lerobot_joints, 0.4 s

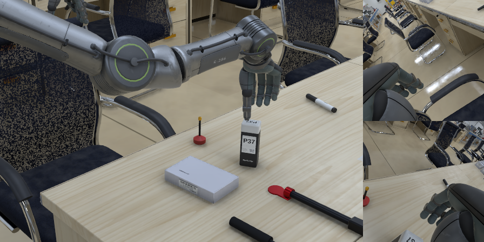R joints 47 30 46 48 -66 -40, 832 -414 169, 0 0 -100, 88 48 0, 70, tips 18 12 148, 25 100 149, 5 100 149, -15 100 145, -33 103 130. L joints 35 15 100 11 -96 12, 729 266 266, 0 0 -100, -100 0 0, 114, tips 18 13 147, 25 -124 148, 5 -124 149, -15 -125 145, -33 -123 122. Torso joints 846. Camera -167 -1217 745, 62 65 -44, 73 -69 0
{"right_j1.pos": 46.8, "right_j2.pos": 29.5, "right_j3.pos": 45.8, "right_j4.pos": 48.4, "right_j5.pos": -65.9, "right_j6.pos": -39.7, "right_grip.pos": 61, "right_thumb_x.pos": 18.1, "right_thumb_y.pos": 11.7, "right_thumb_z.pos": 147.8, "right_index_x.pos": 24.9, "right_index_y.pos": 99.6, "right_index_z.pos": 149.1, "right_middle_x.pos": 4.8, "right_middle_y.pos": 99.7, "right_middle_z.pos": 148.9, "right_ring_x.pos": -14.8, "right_ring_y.pos": 100.2, "right_ring_z.pos": 144.7, "right_little_x.pos": -33.0, "right_little_y.pos": 102.9, "right_little_z.pos": 130.3, "left_j1.pos": 35.3, "left_j2.pos": 14.5, "left_j3.pos": 99.6, "left_j4.pos": 11.0, "left_j5.pos": -96.5, "left_j6.pos": 11.7, "left_grip.pos": 100, "left_thumb_x.pos": 17.9, "left_thumb_y.pos": 12.6, "left_thumb_z.pos": 147.0, "left_index_x.pos": 25.1, "left_index_y.pos": -124.1, "left_index_z.pos": 148.4, "left_middle_x.pos": 4.8, "left_middle_y.pos": -124.5, "left_middle_z.pos": 149.1, "left_ring_x.pos": -14.9, "left_ring_y.pos": -125.3, "left_ring_z.pos": 144.6, "left_little_x.pos": -33.4, "left_little_y.pos": -123.0, "left_little_z.pos": 122.4, "t1.pos": 846.4}

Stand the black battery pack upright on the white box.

{"right_j1.pos": 47.1, "right_j2.pos": 28.6, "right_j3.pos": 41.1, "right_j4.pos": 49.0, "right_j5.pos": -62.5, "right_j6.pos": -42.6, "right_grip.pos": 52, "right_thumb_x.pos": 18.1, "right_thumb_y.pos": 17.7, "right_thumb_z.pos": 147.8, "right_index_x.pos": 24.9, "right_index_y.pos": 92.0, "right_index_z.pos": 149.1, "right_middle_x.pos": 4.8, "right_middle_y.pos": 92.6, "right_middle_z.pos": 148.9, "right_ring_x.pos": -14.8, "right_ring_y.pos": 92.5, "right_ring_z.pos": 144.7, "right_little_x.pos": -33.0, "right_little_y.pos": 96.7, "right_little_z.pos": 130.3, "left_j1.pos": 35.4, "left_j2.pos": 14.5, "left_j3.pos": 99.6, "left_j4.pos": 11.0, "left_j5.pos": -96.5, "left_j6.pos": 11.7, "left_grip.pos": 100, "left_thumb_x.pos": 17.9, "left_thumb_y.pos": 12.6, "left_thumb_z.pos": 147.0, "left_index_x.pos": 25.1, "left_index_y.pos": -124.1, "left_index_z.pos": 148.4, "left_middle_x.pos": 4.8, "left_middle_y.pos": -124.5, "left_middle_z.pos": 149.1, "left_ring_x.pos": -14.9, "left_ring_y.pos": -125.3, "left_ring_z.pos": 144.6, "left_little_x.pos": -33.4, "left_little_y.pos": -123.0, "left_little_z.pos": 122.4, "t1.pos": 846.4}
